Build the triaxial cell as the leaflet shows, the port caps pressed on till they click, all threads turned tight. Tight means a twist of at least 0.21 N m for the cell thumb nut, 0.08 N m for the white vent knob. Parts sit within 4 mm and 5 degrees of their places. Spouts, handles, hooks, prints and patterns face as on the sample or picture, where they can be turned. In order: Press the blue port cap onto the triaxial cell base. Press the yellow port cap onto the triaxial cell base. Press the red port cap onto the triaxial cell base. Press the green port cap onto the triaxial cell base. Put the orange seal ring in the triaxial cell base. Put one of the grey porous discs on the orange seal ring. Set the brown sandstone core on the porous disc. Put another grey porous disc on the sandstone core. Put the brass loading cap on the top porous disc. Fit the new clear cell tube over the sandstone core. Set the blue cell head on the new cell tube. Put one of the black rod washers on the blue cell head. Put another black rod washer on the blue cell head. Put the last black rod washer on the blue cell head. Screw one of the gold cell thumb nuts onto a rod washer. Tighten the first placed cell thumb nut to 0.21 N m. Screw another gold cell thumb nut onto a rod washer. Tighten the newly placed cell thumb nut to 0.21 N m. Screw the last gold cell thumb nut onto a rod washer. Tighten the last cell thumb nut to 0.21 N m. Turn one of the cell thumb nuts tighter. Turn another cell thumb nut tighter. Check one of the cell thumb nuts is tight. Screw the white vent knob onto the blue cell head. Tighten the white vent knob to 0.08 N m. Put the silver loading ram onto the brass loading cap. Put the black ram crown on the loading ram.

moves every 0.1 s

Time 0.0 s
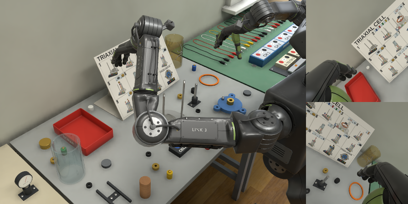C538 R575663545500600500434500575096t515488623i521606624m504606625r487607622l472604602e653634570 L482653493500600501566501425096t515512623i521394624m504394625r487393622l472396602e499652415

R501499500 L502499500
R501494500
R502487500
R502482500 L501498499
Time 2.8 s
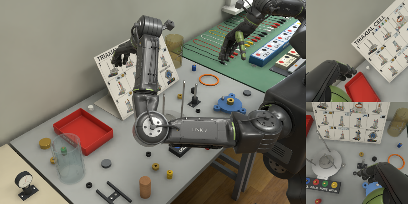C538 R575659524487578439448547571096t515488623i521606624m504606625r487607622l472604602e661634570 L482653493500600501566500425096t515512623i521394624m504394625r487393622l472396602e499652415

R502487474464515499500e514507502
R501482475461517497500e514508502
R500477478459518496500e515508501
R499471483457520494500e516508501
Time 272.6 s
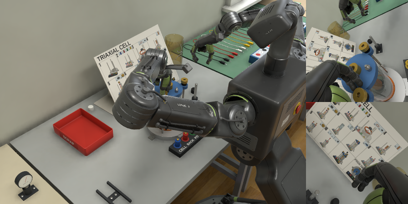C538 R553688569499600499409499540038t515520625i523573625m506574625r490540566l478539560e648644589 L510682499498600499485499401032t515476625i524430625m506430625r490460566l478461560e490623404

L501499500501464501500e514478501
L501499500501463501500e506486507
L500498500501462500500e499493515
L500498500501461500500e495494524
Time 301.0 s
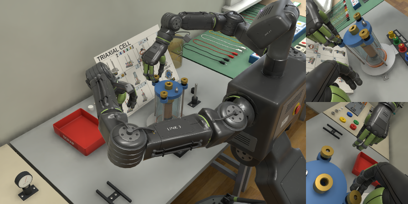C538 R501682525501600498426499432020t515527624i524563625m506563625r490541564l479540558e583649579 L475689483502600500448501415039t515480624i524427625m506426626r491460566l479461559e485648396

R501499501501514501500t503531487i497483493r500500497e504489501
R501498501501514500500t503533487i497481493m500482492r500500497l500500498
R501498501501514500500t503529489i497482494m500484493l500500498
R501499501501514500500t503532487i497481493m499482492r500500497l500501498
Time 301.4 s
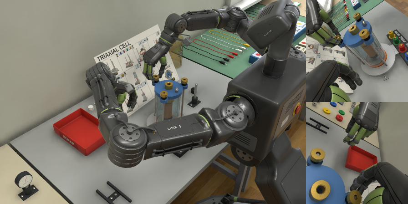C538 R501682525500600499414499449019t515528624i524562625m507563625r491540561l479540555e585645579 L475689483502600500448501415039t515480624i524427625m506426626r491460566l479461559e485648396

R502499501501513500500t504533486l501501498
R502499501501513500500r500501497l500501498
R501499501501514500500l500501498
R501499501501514500500e500487496
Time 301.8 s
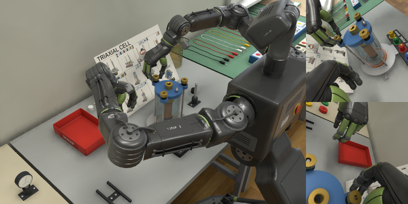C538 R501682525500600499405500467019t516528624i524562625m505562625r491541558l479541552e586641579 L475689483502600500448501415039t515480624i524427625m506426626r491460566l479461559e485648396

R502499501501514500500t503533486r499501498l500501498
R502499501501514500500
R502499501502514500500
R502499501502514500500
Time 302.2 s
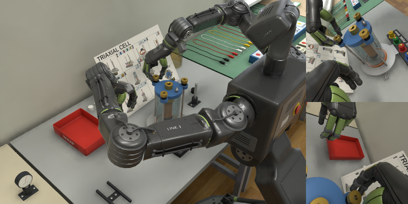C538 R501682524500600500401500488019t516528624i524562625m505562625r490542556l478542551e586636577 L475689483502600500448501415039t515480624i524427625m506426626r491460566l479461559e485648396

R502499501501514500500
R502499501501514500500
R502499501501514500500
R502499501501514500500
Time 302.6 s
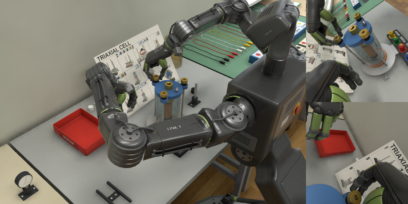C538 R501682524501600500400501509019t515528624i524562625m505562625r490542556l478542551e584633575 L475689483502600500448501415039t515480624i524427625m506426626r491460566l479461559e485648396

R502499501501513500500
R502499501501513500500e493489489
R502499501502514500500
R502499501501514499500
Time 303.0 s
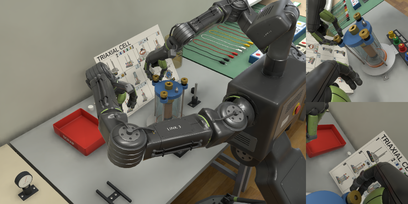C538 R501682524501600501404500528019t515528624i524562625m505562625r490542556l478542551e582629571 L475689483502600500448501415039t515480624i524427625m506426626r491460566l479461559e485648396

R502499501501514499500
R502499501501511500500
R502499501501507500500
R502499501500505500500
